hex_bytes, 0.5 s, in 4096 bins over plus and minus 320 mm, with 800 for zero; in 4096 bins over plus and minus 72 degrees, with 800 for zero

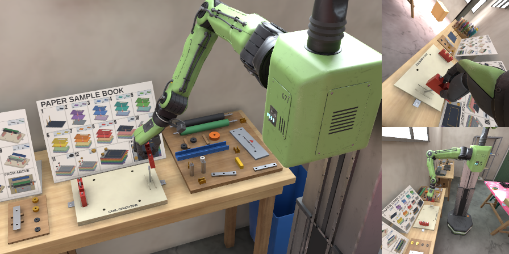R -150 901 1109, 3 97 23, -96 9 -27, 10, tips 15 35 124, 24 61 125, 5 60 125, -10 43 56. Base. Camera 1052, -1 58 81, 100 1 0

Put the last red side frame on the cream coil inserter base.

81682785F76D85B79CFFF800800800800800800800800800800800800800800800
